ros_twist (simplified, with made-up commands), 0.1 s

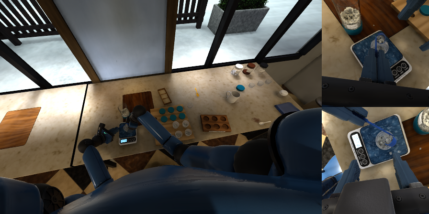R 460 140 160, 8 42 -91, 98 -17 0, 66. L 458 238 145, 59 -49 -64, -68 -73 -6, 6. Base. Head -10 57. Camera 98 -11 923, 53 -10 -84, -18 -98 0

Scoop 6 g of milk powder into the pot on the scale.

right_twist: {linear: {x: 0.000, y: 0.000, z: 0.000}, angular: {x: 0.00, y: 0.00, z: 0.00}}
right_gripper: {position: 0.066}
left_twist: {linear: {x: 0.000, y: 0.000, z: 0.000}, angular: {x: 0.00, y: 0.00, z: 0.00}}
left_gripper: {position: 0.000}
cmd_vel: {linear: {x: 0.000, y: 0.000}, angular: {z: 0.00}}
head: {pan: 0.00, tilt: 0.00}
